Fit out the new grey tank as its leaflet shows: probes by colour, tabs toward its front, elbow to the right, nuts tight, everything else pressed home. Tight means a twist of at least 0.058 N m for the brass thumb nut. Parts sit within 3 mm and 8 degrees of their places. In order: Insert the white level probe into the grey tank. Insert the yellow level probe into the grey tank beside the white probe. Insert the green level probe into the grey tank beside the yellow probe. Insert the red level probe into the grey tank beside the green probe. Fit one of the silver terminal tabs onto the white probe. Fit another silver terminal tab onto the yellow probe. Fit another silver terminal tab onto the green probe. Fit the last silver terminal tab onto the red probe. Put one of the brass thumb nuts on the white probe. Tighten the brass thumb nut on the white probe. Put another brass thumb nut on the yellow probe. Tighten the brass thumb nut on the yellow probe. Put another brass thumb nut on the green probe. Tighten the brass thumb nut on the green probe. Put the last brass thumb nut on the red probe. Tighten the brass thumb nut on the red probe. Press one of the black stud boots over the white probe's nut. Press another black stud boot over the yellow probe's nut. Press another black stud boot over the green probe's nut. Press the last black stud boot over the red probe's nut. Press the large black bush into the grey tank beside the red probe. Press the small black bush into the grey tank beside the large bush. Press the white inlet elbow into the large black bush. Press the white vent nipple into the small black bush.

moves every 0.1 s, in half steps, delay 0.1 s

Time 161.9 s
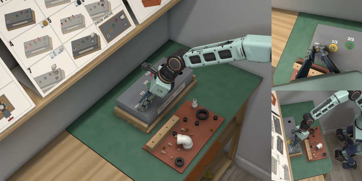C545 R482736465448585507513500599017e590644419

R500498500498478501500
hold
R500502500
hold
hold
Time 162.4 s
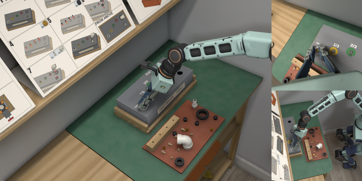C545 R482736466447585499498501600017e592647426

hold
R500502500500510500483
R500502500500526500500
R499502498499548498500
R500500500499566498500
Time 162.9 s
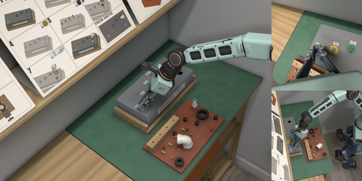C545 R482736465447585505512501599011e591646423

R500500500500574500500
R501500502500578500500
R501500502500582500500
R501500502499588498500
R501500502500592500500
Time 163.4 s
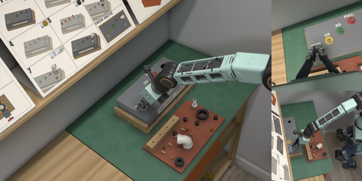C545 R482737466465585538574501567010e578643399

R501498502502586499500
R500498500502574499500
R500498500503556501500
R502498499501532502510
R500498500501502502506
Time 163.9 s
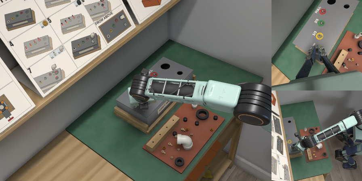C545 R482737465498585552600499505011e559657386

R500500500500476500500
R500502500500450500500
R500502500498430501500
R502500499498416501500
R502500499498408501500
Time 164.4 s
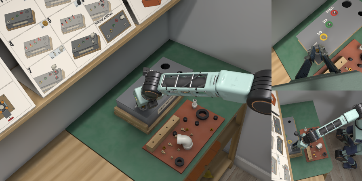C545 R482737466478585547590500543017e567650389

R500500500498410501500
R498498501500416500500
R497498499498420501500
R499498498498422501500
R501498502497432503500
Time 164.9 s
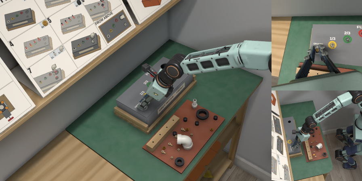C545 R482736466451585517532500595017e586642411

R498498501497448503500
R499500503498472501483
R499500498498500501500
R499502498500528500500
R500502500500554500500
